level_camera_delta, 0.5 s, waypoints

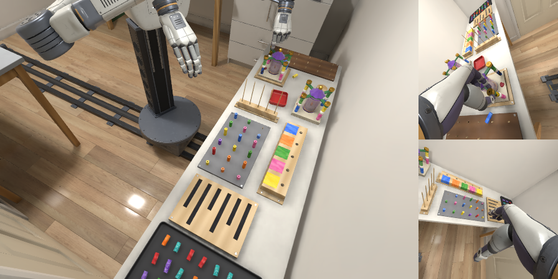R -54 428 601, 0 100 0, 61 0 -79, 96, tips 15 -12 123, 21 106 124, 4 106 125, -13 107 122, -28 104 102. L 324 599 984, 0 100 1, 18 -1 98, 7, tips 15 -31 124, 16 -61 125, 7 -45 63, -10 -42 56, -22 -42 51. Base. Camera 1517, 3 81 58, 100 -4 0

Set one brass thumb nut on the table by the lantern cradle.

R500500500 L499500500500416500493t502485495i503517494m500500500r500498499l501501500 B500500500
